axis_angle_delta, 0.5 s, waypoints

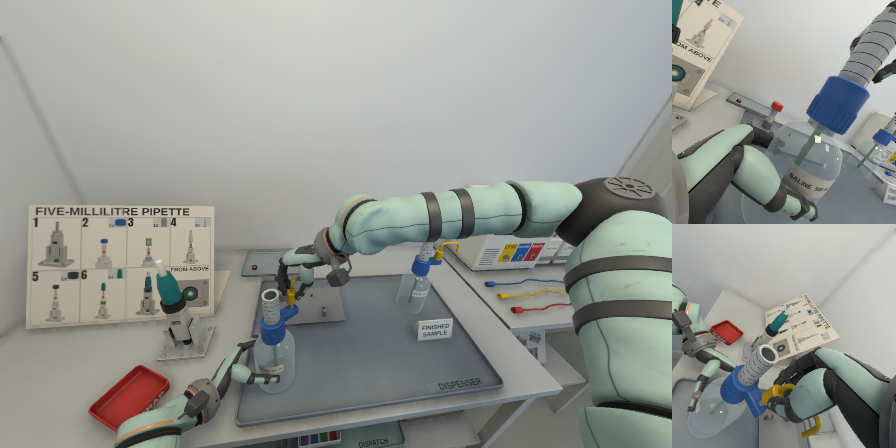R 489 -119 223, 0 13 -99, 76 64 8, 10, tips 12 29 104, 18 53 105, 4 49 105. L 474 -70 68, -11 -96 -26, -99 11 1, 75, tips 13 3 105, 18 -86 105, 4 -83 106. Base. Head -25 18. Camera 181 -40 541, 79 -40 -47, -41 -91 8

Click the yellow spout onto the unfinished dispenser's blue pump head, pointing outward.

right position: 0.0 0.0 -1.4; rotation: 0.89 0.38 -0.24 0.4; gripper: 0.0; thumb: 0.2 1.6 -0.6; index: -0.1 -1.1 -0.4; middle: 0.0 -0.5 -0.2
left position: 0.0 0.0 0.0; gripper: 6.0; thumb: 0.2 -3.5 -0.2; index: 0.0 1.2 0.3; middle: -0.1 1.5 0.0
base: 0.0 0.0 0.0
